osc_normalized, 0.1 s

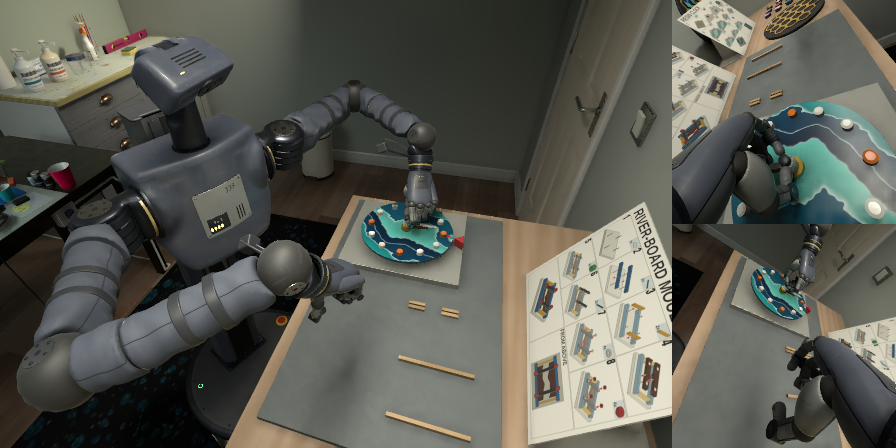R 485 -9 183, 0 0 -100, -10 100 0, 28, tips 16 18 106, 16 77 107, 6 44 74, -10 40 66, -21 39 59. L 383 374 85, -8 -9 -99, -71 70 -1, 7, tips 17 -30 106, 18 -62 108, 7 -44 70, -10 -42 60, -21 -39 55. Base. Camera 816 -304 742, -56 53 -64, 72 69 -5

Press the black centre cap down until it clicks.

[0.000, 0.000, 0.000, 0.000, 0.000, 0.000, 0.43, 0.000, 0.000, 0.000, 0.000, 0.000, 0.000, 0.000, 0.000, 0.000, 0.000, 0.000, 0.000, 0.000, 0.000, 0.000, 0.000, -0.004, 0.031, -0.006, -0.024, 0.007, 0.88, -0.001, -0.016, -0.003, 0.005, 0.013, 0.001, 0.000, 0.000, 0.000, 0.000, 0.007, 0.024, -0.003, -0.001, 0.010, 0.000, 0.000, 0.000]
